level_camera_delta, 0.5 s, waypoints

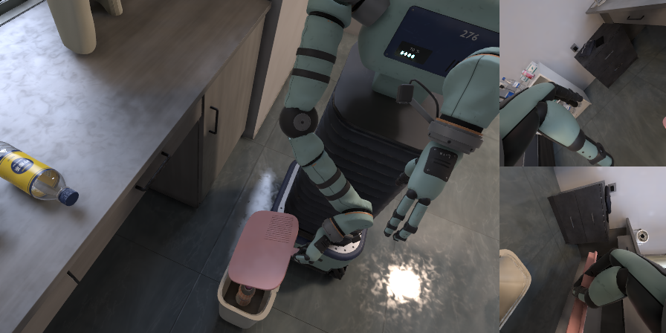R 240 849 334, -52 84 19, -49 -11 -87, 0, tips 11 36 102, 14 43 103, 6 38 52. L 285 412 249, 0 100 1, 38 -1 93, 81, tips 13 10 103, 18 -89 104, 3 -89 105. Camera 1433, 11 80 59, 99 -13 0

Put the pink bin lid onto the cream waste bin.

R500550501500500500500t501516492i503484492m500500500 L499550500500500500500
